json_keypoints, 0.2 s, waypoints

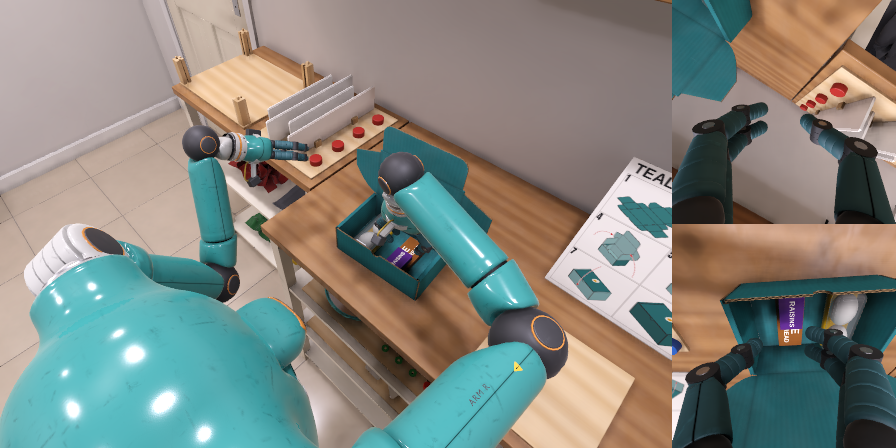R 500 -17 978, 22 1 -98, 0 100 1, 47, tips 0 -33 145, 12 31 146, -12 31 147. L 517 316 1030, 82 -24 -52, -5 88 -48, 36, tips 0 27 145, 12 -25 147, -12 -26 147. Base. Camera 35 -267 1646, 47 45 -76, 66 -75 -4
{"right": {"points": [473.1, -18.5, 1094.9, 499.6, -50.5, 977.5, 499.9, 16.2, 978.3], "thumb": [0.0, -32.6, 145.4], "index": [11.5, 31.5, 146.4], "middle": [-11.5, 30.9, 146.7]}, "left": {"points": [418.8, 344.6, 1091.7, 516.1, 340.0, 1016.1, 518.6, 291.3, 1042.9], "thumb": [0.0, 27.0, 145.0], "index": [11.5, -25.5, 146.8], "middle": [-11.5, -26.1, 146.6]}, "base": [0.0, 0.0, 0.000]}

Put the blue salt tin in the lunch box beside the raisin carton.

{"right": {"points": [468.5, -68.6, 1107.9, 493.7, -106.3, 990.5, 496.7, -30.1, 991.4], "thumb": [0.0, -37.5, 145.4], "index": [11.5, 36.4, 146.4], "middle": [-11.5, 35.9, 146.7]}, "left": {"points": [418.5, 343.4, 1092.4, 515.8, 339.1, 1017.0, 518.3, 290.1, 1043.7], "thumb": [0.0, 27.7, 145.0], "index": [11.5, -25.5, 146.4], "middle": [-11.5, -25.8, 146.5]}, "base": [0.0, 0.1, 0.000]}
